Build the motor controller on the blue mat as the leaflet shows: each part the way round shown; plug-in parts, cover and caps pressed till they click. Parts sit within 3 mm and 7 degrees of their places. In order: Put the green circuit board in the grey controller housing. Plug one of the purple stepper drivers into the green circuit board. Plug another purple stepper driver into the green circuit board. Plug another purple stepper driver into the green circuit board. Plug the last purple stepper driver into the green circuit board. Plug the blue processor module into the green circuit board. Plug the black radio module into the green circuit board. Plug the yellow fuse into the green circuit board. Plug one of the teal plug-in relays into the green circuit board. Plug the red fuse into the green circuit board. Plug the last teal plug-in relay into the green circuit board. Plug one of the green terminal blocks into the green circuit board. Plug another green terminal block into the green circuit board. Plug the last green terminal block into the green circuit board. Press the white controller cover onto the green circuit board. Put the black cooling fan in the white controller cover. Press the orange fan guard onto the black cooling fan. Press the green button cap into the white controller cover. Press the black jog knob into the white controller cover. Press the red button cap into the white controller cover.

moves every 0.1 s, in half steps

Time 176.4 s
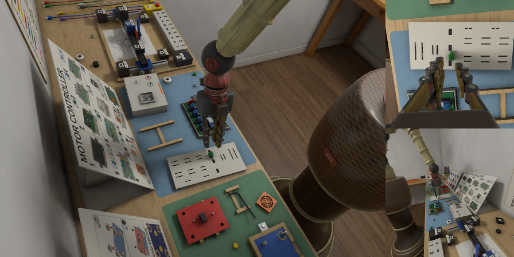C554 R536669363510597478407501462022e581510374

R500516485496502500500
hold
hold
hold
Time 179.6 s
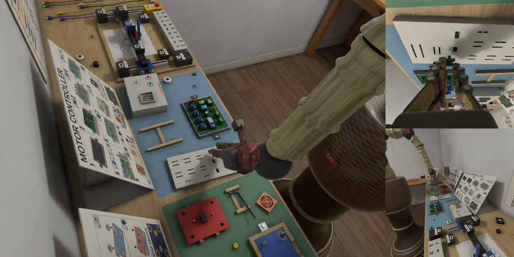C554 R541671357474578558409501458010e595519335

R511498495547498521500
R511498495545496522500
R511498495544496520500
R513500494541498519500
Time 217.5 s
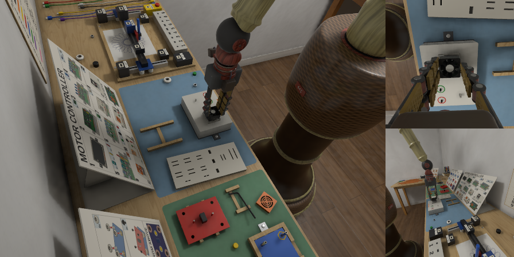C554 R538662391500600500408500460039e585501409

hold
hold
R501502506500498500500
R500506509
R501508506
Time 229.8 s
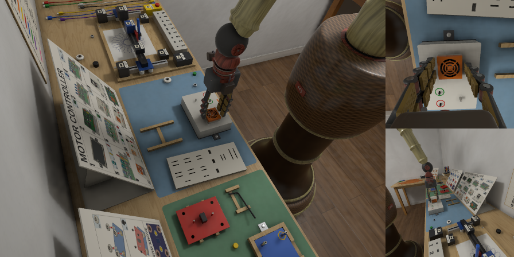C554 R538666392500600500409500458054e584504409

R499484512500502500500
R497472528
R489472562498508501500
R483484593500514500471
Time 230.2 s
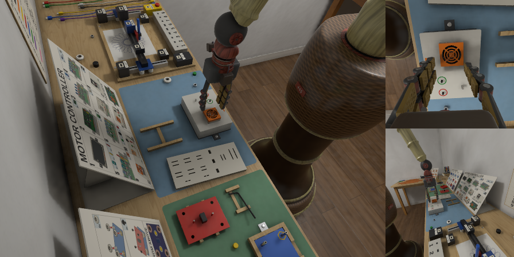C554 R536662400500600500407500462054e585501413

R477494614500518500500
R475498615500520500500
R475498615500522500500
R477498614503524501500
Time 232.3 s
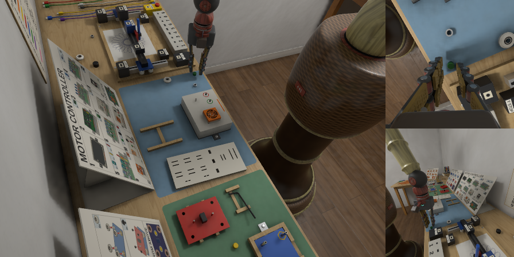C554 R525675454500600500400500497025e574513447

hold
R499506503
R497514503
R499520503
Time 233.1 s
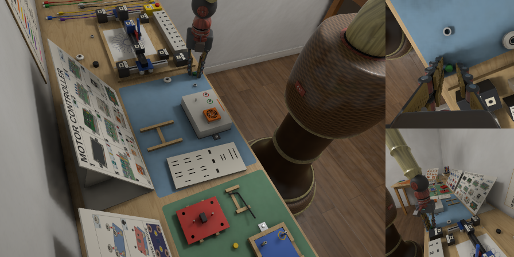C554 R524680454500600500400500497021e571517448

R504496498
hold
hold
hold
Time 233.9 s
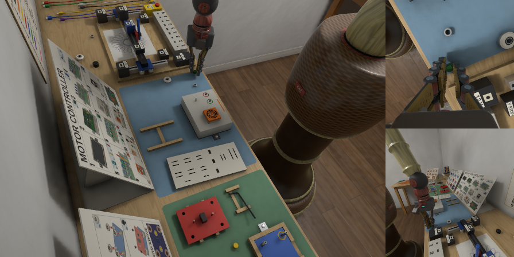C554 R525676454500600500400500496012e573515448

R516430453500484500500
R523436426500478500500
R529456405500474500500
R532478396499474498500
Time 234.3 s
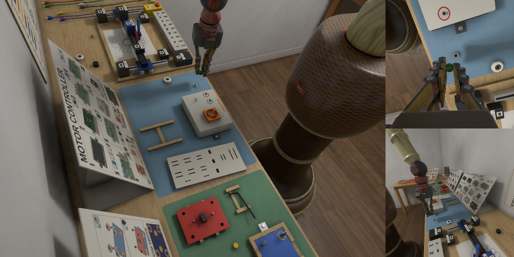C554 R529665438500600501402500480012e579504439

R531490394499474498500
R531496398497474499500
R530498407498478501500
R528500421498484501500
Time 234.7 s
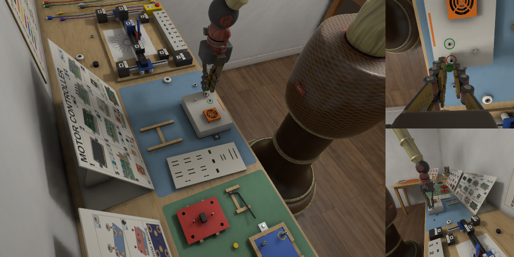C554 R535664418500600501407500464012e583502426

R522500437497488499500
R512506459497492499500
R506510480
R502508495
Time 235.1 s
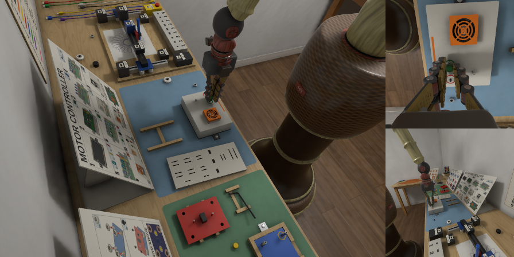C554 R537666410500600500408500460012e583503420

hold
hold
R503496503
hold
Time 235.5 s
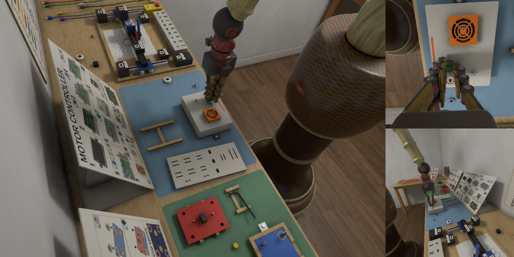C554 R537666410500600500408500460012e583503420

hold
hold
R500498504
hold
hold
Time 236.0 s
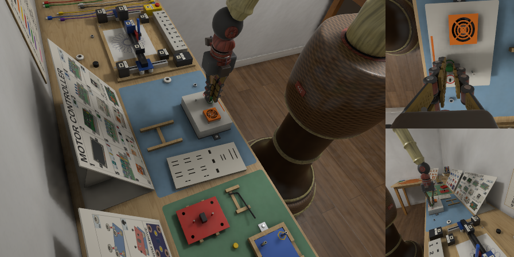C554 R537666410500600500408500460012e583503420

hold
R503498501
R504502500
R503504501
R503504501
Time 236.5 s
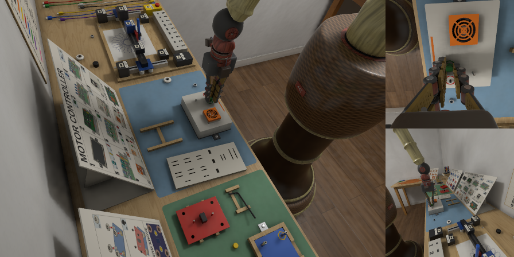C554 R537667410500600500408500460012e582504420

R503504501
R503506501
R505510502
R506514504
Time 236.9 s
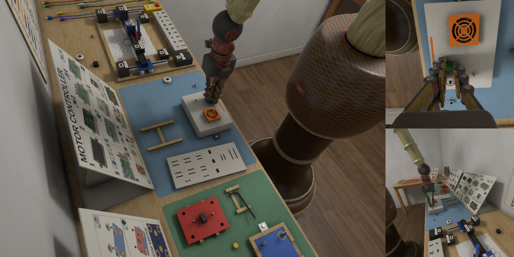C554 R537668410500600500408500460012e582505420

R508520503
R511526504
R511534504
R512538503
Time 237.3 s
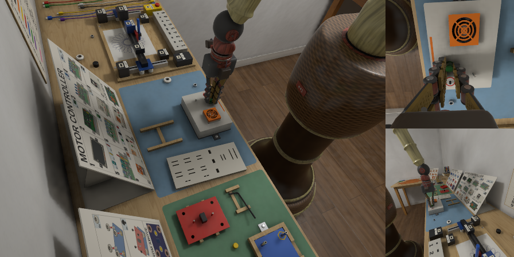C554 R537669410499600499409499460012e581505419

hold
hold
R511528504
R508516503
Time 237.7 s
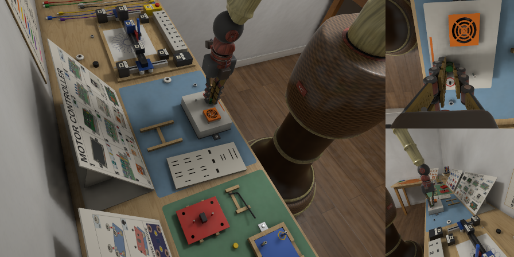C554 R537669410499600500409499460012e581506419

R506508504
R503500503
R503496503
R503492503
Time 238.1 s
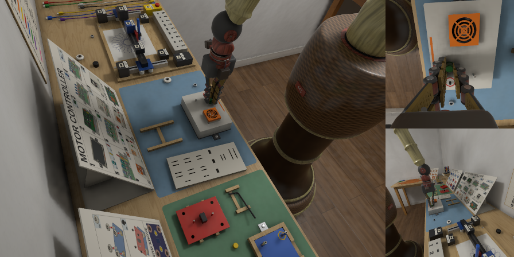C554 R537669410500600500409500460012e581505420

hold
hold
R503492501500500500510
R503492501500500500508
hold
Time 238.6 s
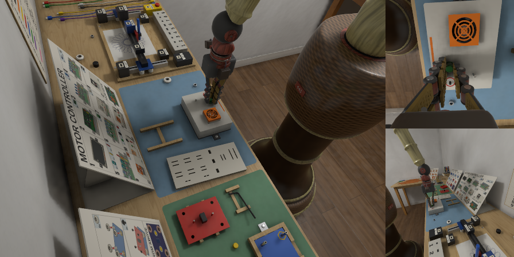C554 R537669410500600500409500460012e582505420

hold
hold
hold
hold
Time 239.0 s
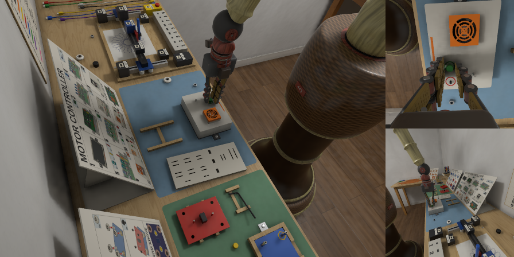C554 R537668410500600500408500460020e582505420

hold
hold
R502482504
R495466502500500500512
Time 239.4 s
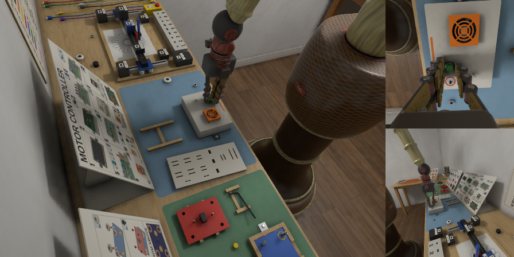C554 R537668410500600500408500460020e582504420

R470456503500502500500
R444456502500504500500
R422470503500504500500
R418488502500504500500
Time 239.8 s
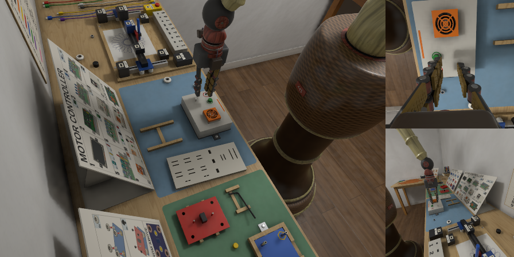C554 R527660410500600500408500461032e582502421

R434498504
R455496503
R481496502
hold
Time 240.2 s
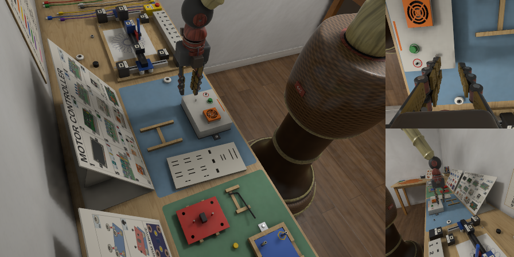C554 R516660410501600500407501463032e578506421

R503496501
hold
B500499500
B503493500
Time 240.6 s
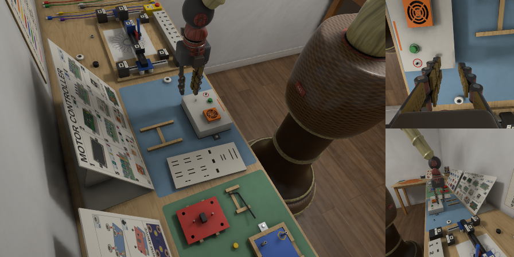C554 R516660410500600500407500463032e578506422

B508480500
B514466500
B518454500
B521446500
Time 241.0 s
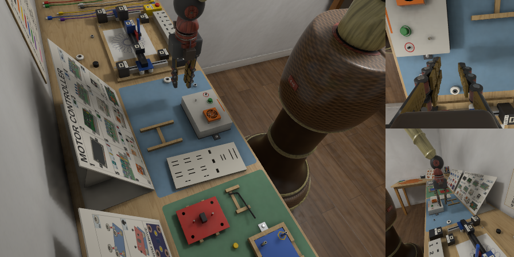C554 R508660421500600500407500463032e569507432

B523443500
B522445500
B520451500
R506494495 B516460500
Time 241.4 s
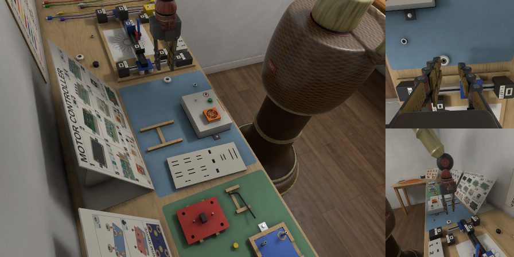C554 R493660440501600500407500462032e555506451

B510473500
hold
hold
hold
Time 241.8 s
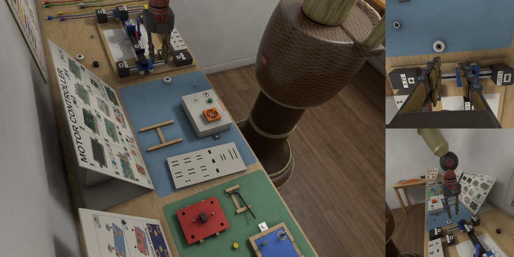C554 R489660446500600500407500462032e551506456

hold
hold
hold
hold
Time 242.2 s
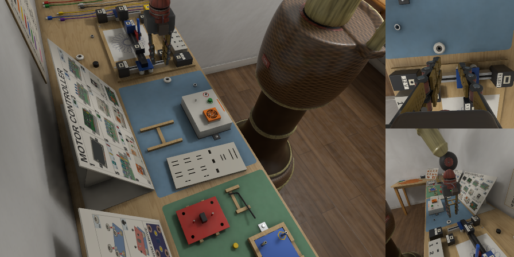C554 R489660446500600500407500462032e551506457

hold
hold
hold
hold
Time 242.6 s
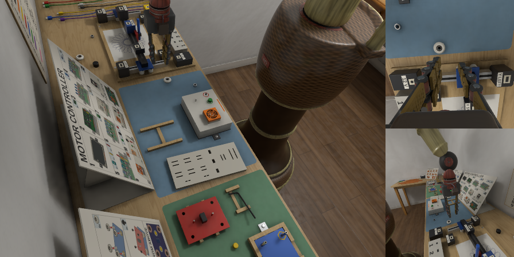C554 R489660446500600500407500462032e551506457

R485486505
R464476508
R429476513500502500500
R407488518500504500500
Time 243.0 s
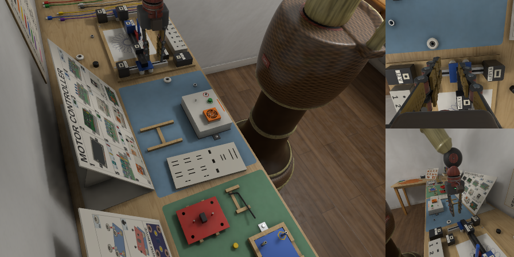C554 R482657447500600500407500463032e549507458

R388494520500506500500
R385498522
R385498522499504503500
R388500520499506503500
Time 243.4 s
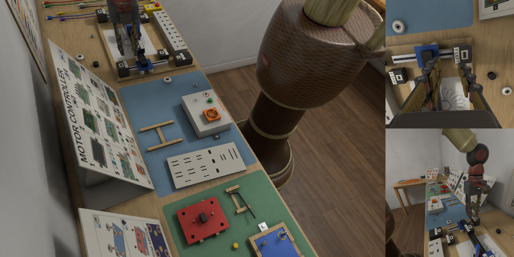C554 R458657451501600500406501466032e538520460

R390506519499506503500
R392518518501506502500
R404534517
R418546513499504503500
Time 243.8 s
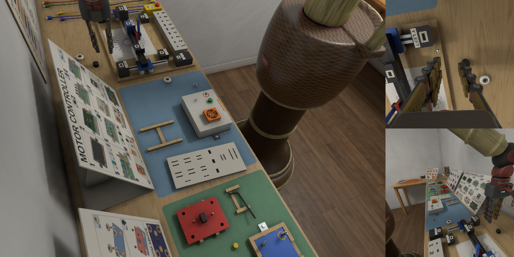C554 R435660455502600500405502470032e527542462

R443552510
R466554507500502504500
R488546503
R498534501
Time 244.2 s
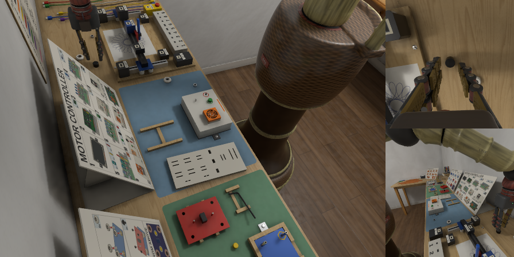C554 R426672456501600500404501471032e523561464

R502516499
hold
hold
R506498499
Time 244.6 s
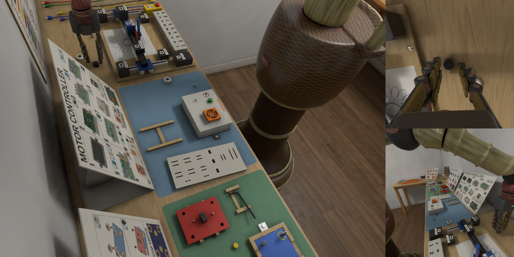C554 R425674456500600500404500471032e523563463

hold
hold
R506506499500502500500
R506516499
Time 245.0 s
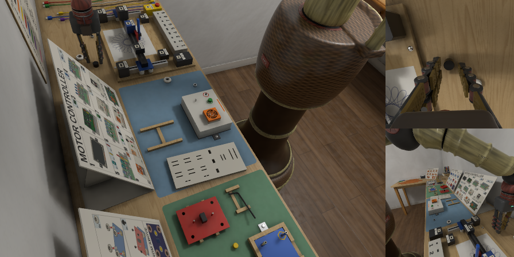C554 R425675456500600500404500472032e523564463

R506522499
R504516500500500500480
R504506500
R506502499
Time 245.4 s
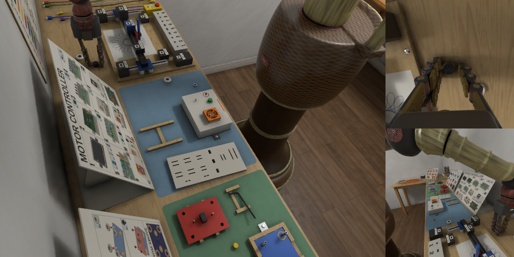C554 R426680456501600500404501472032e522568463

R504496500501500502500
hold
hold
hold
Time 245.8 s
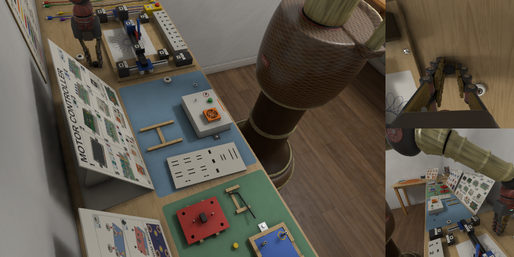C554 R425680456500600500404500472020e522568463

hold
hold
R506478499
R510458498500498500490
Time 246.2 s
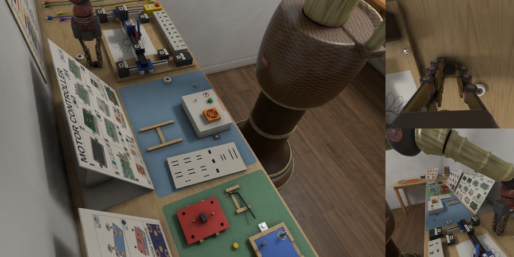C554 R426679456500600500404500472020e522567463

R524426489500496500500
R547410478500494500500
R571410468500492500500
R591428459501490497500
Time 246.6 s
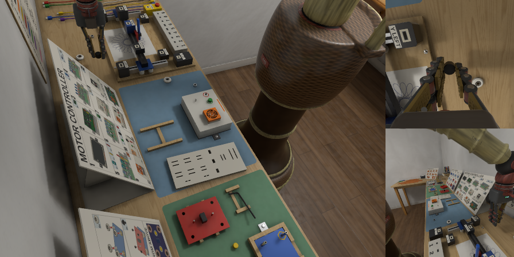C554 R433663453499600500405499468019e527543461

R608450449501488497500
R619464442501486497500
R628480438499486498500
R632488438499484498500
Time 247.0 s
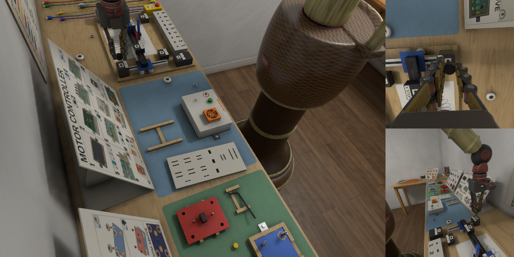C554 R457656441499600500409499460019e539521455

R634494437501484497500
R634496437501484497500
R632498438499484498500
R633498440498486496500
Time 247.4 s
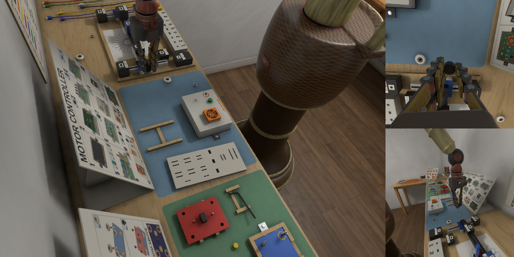C554 R484656428499600501414499449019e552507448

R631498440498486496500
R629498441499486498500
R619500444499488498500
R607506451499490498500
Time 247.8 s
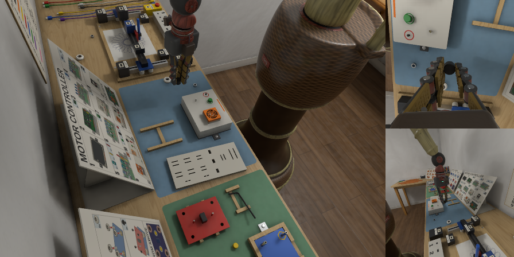C554 R510656416499600501419500441019e564499440

R586516461499492498500
R565526473
R539530484499498498500
R519528494499498498500
